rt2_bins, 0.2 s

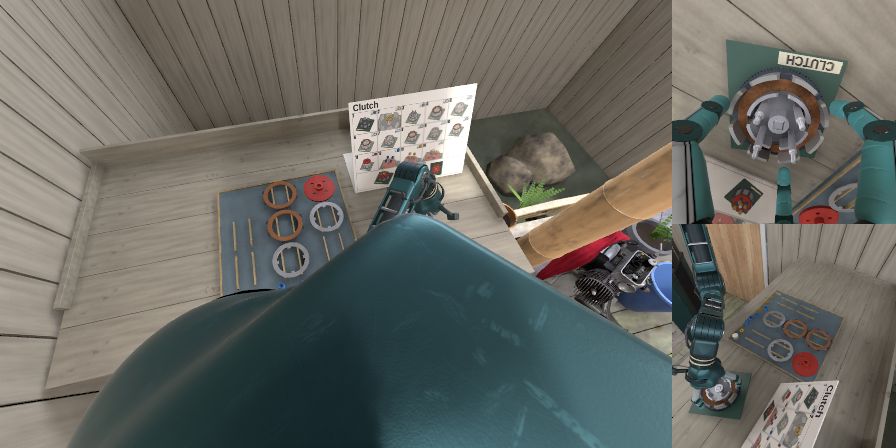R 109 -502 74, 0 0 -100, 59 80 0, 125, tips 0 -77 153, 58 34 152, -58 34 152. Base. Head -53 63. Camera 68 -51 776, 28 -36 -89, -79 -61 0

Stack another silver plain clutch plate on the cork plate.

0 128 128 137 128 128 130 43 128 135 128 130 129 128 127 129 129 128 128 128 128 128
